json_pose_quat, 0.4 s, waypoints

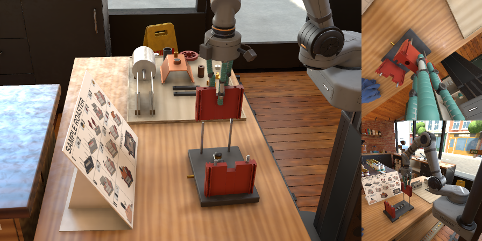R 495 122 230, -1 0 -100, 3 -100 0, 26. Base. Camera 740 1237 877, -10 -83 -54, -99 11 2
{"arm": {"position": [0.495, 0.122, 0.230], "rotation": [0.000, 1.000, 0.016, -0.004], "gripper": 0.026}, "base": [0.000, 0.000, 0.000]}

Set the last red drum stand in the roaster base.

{"arm": {"position": [0.495, 0.122, 0.220], "gripper": 0.017}}
